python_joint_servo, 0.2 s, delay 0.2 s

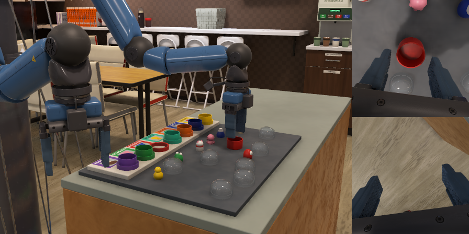R joints 5 16 99 0 -115 29, 515 -251 940, 0 0 -100, 56 83 0, 94. L joints 11 25 72 0 -97 -10, 579 309 866, 0 -1 -100, -1 100 -1, 59. Torso joints 737. Base. Camera 1062 -729 1226, -54 80 -27, 83 56 -1
right.servo_j([0.082, 0.275, 1.734, 0.001, -2.013, 0.512])
right.gripper.move(0.094)
left.servo_j([0.188, 0.440, 1.250, 0.006, -1.690, -0.176])
left.gripper.move(0.059)
torso.move(0.737)
base.move(0.000, 0.000, 0.000)

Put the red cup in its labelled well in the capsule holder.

left.servo_j([0.188, 0.437, 1.232, 0.006, -1.667, -0.185])
